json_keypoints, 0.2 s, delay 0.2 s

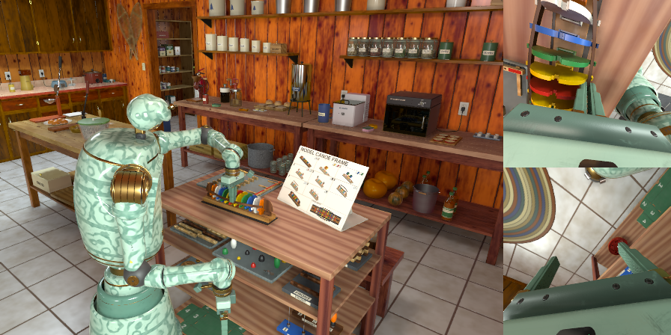R 372 -295 617, 0 0 -100, 0 100 0, 110. L 457 143 883, -1 0 -100, -68 -73 1, 4. Base. Camera 307 -1350 1569, 15 93 -34, 99 -15 0
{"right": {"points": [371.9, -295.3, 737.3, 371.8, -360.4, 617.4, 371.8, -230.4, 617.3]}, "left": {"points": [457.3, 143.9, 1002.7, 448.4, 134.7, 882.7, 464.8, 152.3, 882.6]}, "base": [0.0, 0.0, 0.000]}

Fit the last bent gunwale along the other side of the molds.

{"left": {"points": [457.4, 143.9, 995.2, 449.9, 136.2, 875.3, 463.5, 150.9, 875.1]}, "base": [0.1, 0.0, 0.000]}
